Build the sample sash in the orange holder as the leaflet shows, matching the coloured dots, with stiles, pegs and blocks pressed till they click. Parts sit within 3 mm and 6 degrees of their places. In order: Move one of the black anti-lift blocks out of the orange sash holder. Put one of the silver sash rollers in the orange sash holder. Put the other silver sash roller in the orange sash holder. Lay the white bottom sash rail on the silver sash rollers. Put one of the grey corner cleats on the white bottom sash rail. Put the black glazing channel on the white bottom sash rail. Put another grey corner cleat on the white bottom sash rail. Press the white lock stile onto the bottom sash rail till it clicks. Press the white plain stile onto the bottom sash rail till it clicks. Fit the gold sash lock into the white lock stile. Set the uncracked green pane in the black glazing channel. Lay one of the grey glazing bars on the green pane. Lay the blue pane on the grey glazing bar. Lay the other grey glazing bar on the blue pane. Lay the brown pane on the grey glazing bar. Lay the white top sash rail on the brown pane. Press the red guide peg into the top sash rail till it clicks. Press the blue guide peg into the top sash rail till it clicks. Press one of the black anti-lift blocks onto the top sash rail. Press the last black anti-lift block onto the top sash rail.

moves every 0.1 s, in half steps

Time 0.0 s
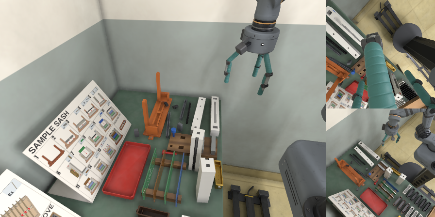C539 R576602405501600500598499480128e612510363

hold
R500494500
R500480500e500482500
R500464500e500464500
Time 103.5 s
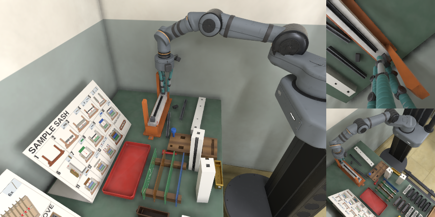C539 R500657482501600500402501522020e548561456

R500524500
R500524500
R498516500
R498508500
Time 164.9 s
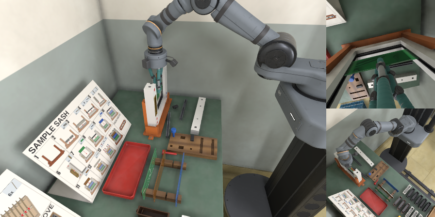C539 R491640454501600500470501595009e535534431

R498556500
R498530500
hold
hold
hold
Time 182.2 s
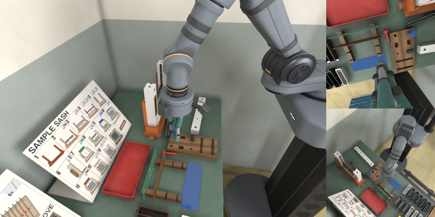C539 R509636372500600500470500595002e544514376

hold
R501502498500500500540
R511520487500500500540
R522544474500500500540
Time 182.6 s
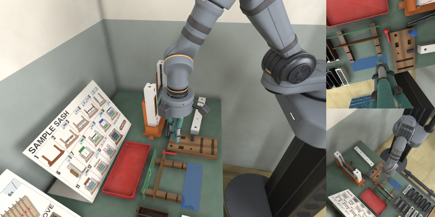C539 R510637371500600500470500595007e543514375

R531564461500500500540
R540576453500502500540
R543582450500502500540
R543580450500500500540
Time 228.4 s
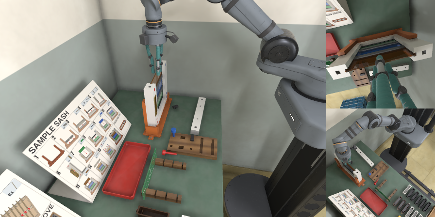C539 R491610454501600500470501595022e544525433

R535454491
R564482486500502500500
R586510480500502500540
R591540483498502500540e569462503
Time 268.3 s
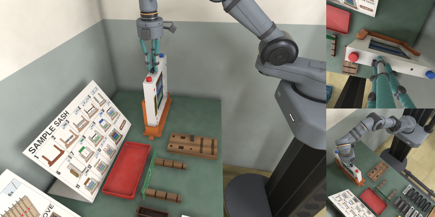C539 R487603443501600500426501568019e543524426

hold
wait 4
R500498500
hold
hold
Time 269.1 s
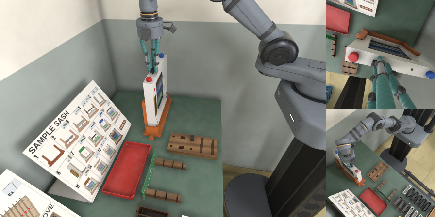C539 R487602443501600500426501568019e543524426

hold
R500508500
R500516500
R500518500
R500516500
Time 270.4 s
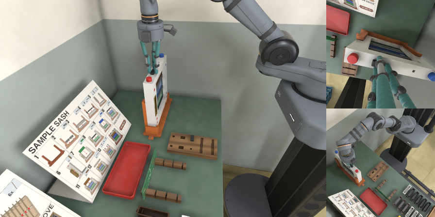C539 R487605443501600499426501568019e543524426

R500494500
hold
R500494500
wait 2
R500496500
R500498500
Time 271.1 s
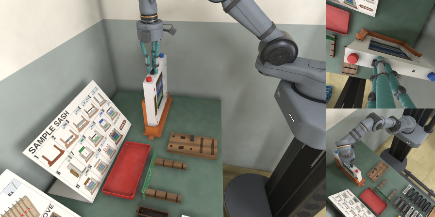C539 R487605443501600500426501568019e543524426

R500500500
R500500500500500500513
hold
hold
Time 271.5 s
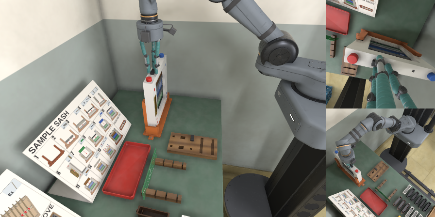C539 R487604443501600500426501567027e542524426

hold
hold
hold
R502472500
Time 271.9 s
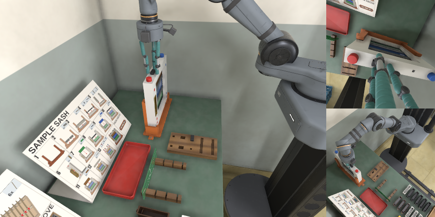C539 R487604443501600499426501567032e542524426

R504446499
R516444496500506500500
R531462492500514500500
R553490489500526500500
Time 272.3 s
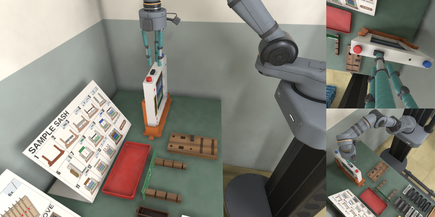C539 R491594442501600500431501573032e546520424

R570516482500534498515
R571534478500536498500e561460497
R562544474500538498500
R548556471500538498500
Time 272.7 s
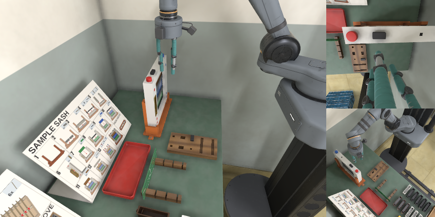C539 R506602437501600500454500589047e559511423

R537564466498538499500
R532568463500538498500
R530568464500538500500
R530568464500536500500
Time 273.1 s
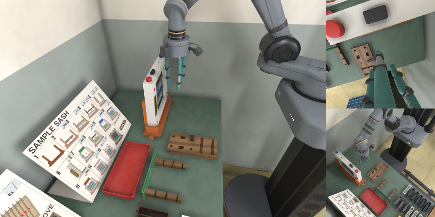C539 R513617429501600500480500598047e561510420

R530568465500536500500
R530570464500538500500
R530570464500538500500
R530568464500538500500
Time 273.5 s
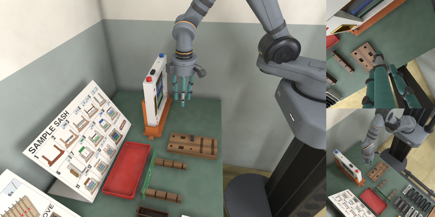C539 R519632421501600500508500600047e556511417

R530568465498538500500
R530570465498536500500
R530570465500536500500
R530568464500538500500
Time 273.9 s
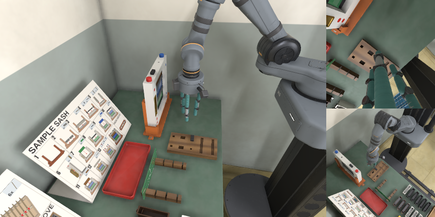C539 R526647414501600500535500594047e548517413

R529568462500538500500
R528566464500534500500e463548474
R527560466500532500500e486550477
R523550476500528500500e506544484
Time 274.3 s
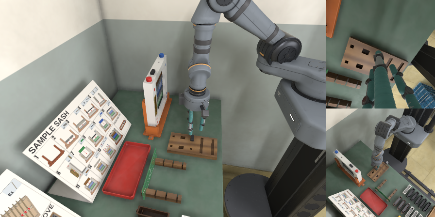C539 R532661406502600500558499581047e540527407

R517538479498522500500e518538491
R509520485498514500500e520522497
R502506493
hold
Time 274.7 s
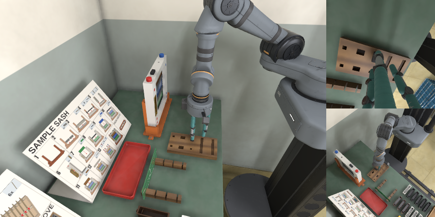C539 R534665404501600500565499576047e542533405

hold
hold
hold
R500516502500500502500
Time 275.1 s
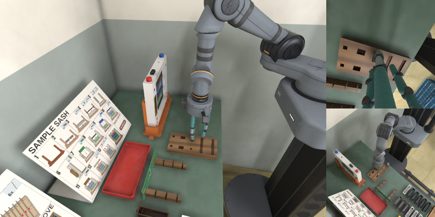C539 R534666404501600500565500576047e542533406

R499534504
R501534504
R498524500
R500514498
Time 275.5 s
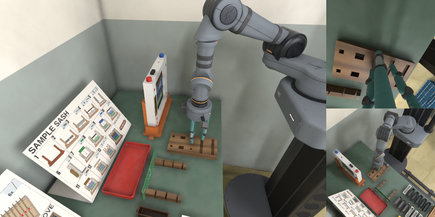C539 R534672405501600500565500576047e542539406

R500508500
hold
hold
hold
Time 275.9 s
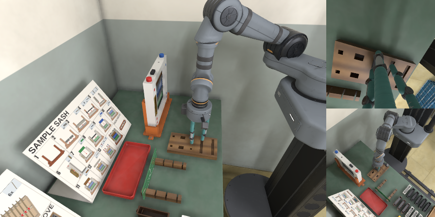C539 R534673405501600500565500576047e542540406

R498500500502500500460
R500500500502500500460
R500500498500500500460
R502500500500500500460
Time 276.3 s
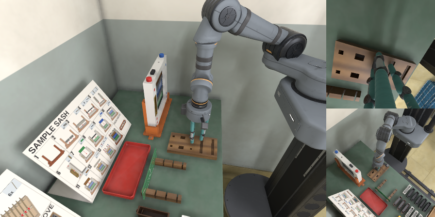C539 R534673405501600501565499576038e542540406

R500500500500500500490
R500500500500500500490
R500500500500500500490
hold
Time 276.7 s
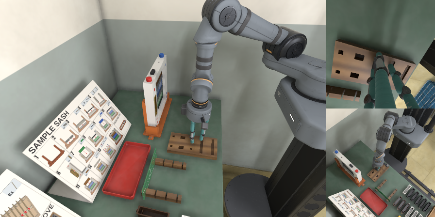C539 R534673405501600501565499576037e541540406

R500500500
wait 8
Re500500500
Re497498503
R499500502e489500499
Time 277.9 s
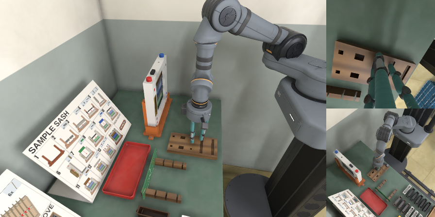C539 R534673405501600501565499576037e541540406

Re460496489
Re451498488
R500498500500500500500
R500476500
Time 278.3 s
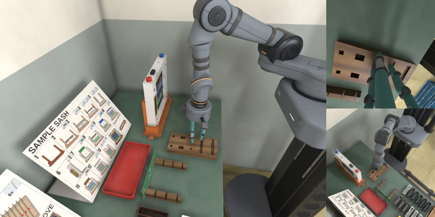C539 R534672405501600500564499577037e535539405

R500446502e512450499
R496430509e527434508
R489428515e544434518
R480424534e554438536
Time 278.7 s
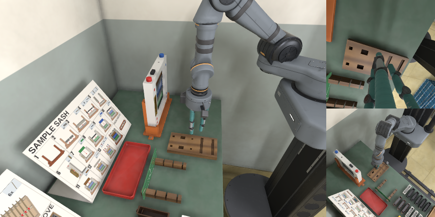C539 R532657407500600500564500577037e541527407

R473416554
R464414563500502498500
R462414563
R462414563502502500500
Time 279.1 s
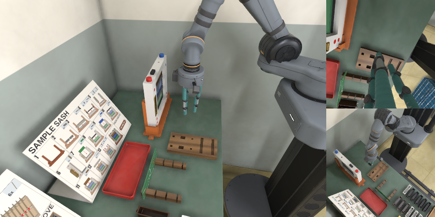C539 R524639420501600499565500576037e553515417

R464412563502502500500
R464412563
R462414563
R462414563
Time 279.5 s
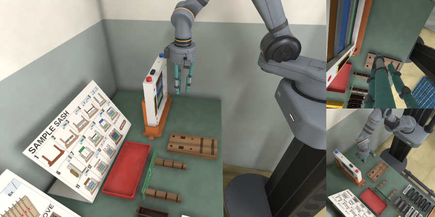C539 R516620433501600500566500575037e561510422

R462412563502502500500
R462412563
R462414563
R459426568500502498500
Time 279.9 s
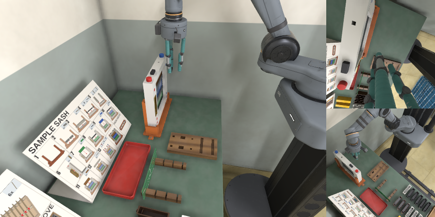C539 R508602446501600500566500575037e562510426

R453440576
R449466583
R449492585
R459514568
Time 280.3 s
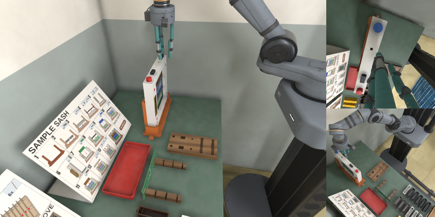C539 R498596463502600499567500574037e551521435

R473526542502502501500
R488520519
R496506507
hold
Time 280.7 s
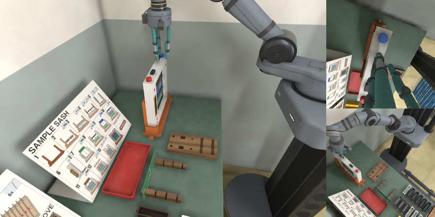C539 R496599467501600500567499574037e547526439

hold
R500506502
R500510500
R500510500
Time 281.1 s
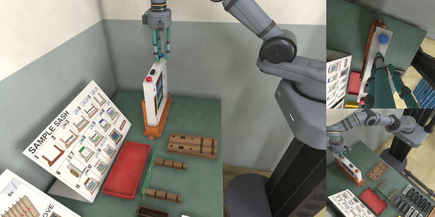C539 R496601467502600500568499574037e547526439

R500508500
R500508500
R500508500
hold
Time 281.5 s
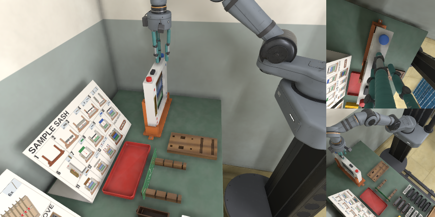C539 R496602467502600500568499574037e547526439

hold
hold
R500508500
R500516500
R500518500
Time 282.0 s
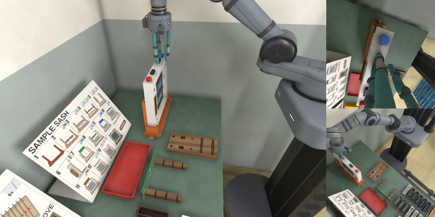C539 R496604467501600500568499574037e547526439

R500518500
R498524500
R498528500
R500528500
